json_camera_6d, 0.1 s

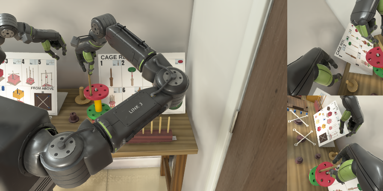R -213 -96 956, 0 81 59, -75 -39 53, 8, tips 15 30 124, 15 63 125, 6 44 69, -10 41 61, -22 40 55. L -337 -166 1030, 21 65 73, -73 60 -32, 7, tips 15 -31 125, 15 -62 125, 6 -44 74, -10 -40 66, -21 -39 60. Base. Camera 836, 1 -80 -60
{"right": {"position": [-0.213, -0.096, 0.956], "rotation": [-0.661, 0.442, -0.606, -0.750, -0.395, 0.530], "gripper": 0.008, "thumb": [0.015, 0.030, 0.124], "index": [0.015, 0.063, 0.125], "middle": [0.006, 0.044, 0.069], "ring": [-0.010, 0.041, 0.061], "little": [-0.022, 0.040, 0.055]}, "left": {"position": [-0.337, -0.166, 1.030], "rotation": [0.648, 0.462, -0.606, -0.731, 0.601, -0.324], "gripper": 0.007, "thumb": [0.015, -0.031, 0.125], "index": [0.015, -0.062, 0.125], "middle": [0.006, -0.044, 0.074], "ring": [-0.010, -0.040, 0.066], "little": [-0.021, -0.039, 0.060]}, "base": [0.000, 0.000, 0.000]}

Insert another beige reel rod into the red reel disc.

{"right": {"position": [-0.213, -0.096, 0.955], "rotation": [-0.661, 0.443, -0.606, -0.750, -0.395, 0.530], "gripper": 0.008, "thumb": [0.015, 0.030, 0.125], "index": [0.015, 0.064, 0.126], "middle": [0.006, 0.043, 0.073], "ring": [-0.010, 0.040, 0.064], "little": [-0.021, 0.039, 0.057]}, "left": {"position": [-0.337, -0.166, 1.030], "rotation": [0.648, 0.462, -0.606, -0.731, 0.600, -0.324], "gripper": 0.007, "thumb": [0.015, -0.031, 0.125], "index": [0.015, -0.062, 0.125], "middle": [0.006, -0.043, 0.074], "ring": [-0.010, -0.040, 0.066], "little": [-0.021, -0.039, 0.060]}, "base": [0.000, 0.000, 0.000]}
